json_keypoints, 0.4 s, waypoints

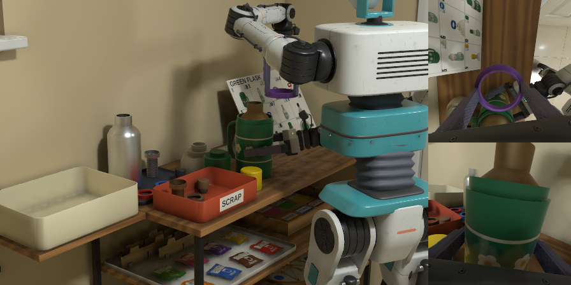R 470 174 94, 44 88 -18, 89 -45 0, 123. L 529 23 262, -2 0 -100, -77 -64 1, 91. Base. Camera -1477 1136 725, 88 -38 -27, -40 -92 0
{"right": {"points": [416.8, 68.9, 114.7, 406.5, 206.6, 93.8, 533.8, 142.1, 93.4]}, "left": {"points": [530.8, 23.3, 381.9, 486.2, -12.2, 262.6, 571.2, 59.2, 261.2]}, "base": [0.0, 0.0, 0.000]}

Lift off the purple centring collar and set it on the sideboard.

{"right": {"points": [416.8, 68.5, 115.0, 410.8, 203.8, 94.0, 529.1, 144.1, 93.6]}, "left": {"points": [532.5, -43.6, 286.7, 493.2, -75.4, 166.7, 571.8, -11.7, 166.7]}, "base": [0.0, 0.1, 0.000]}
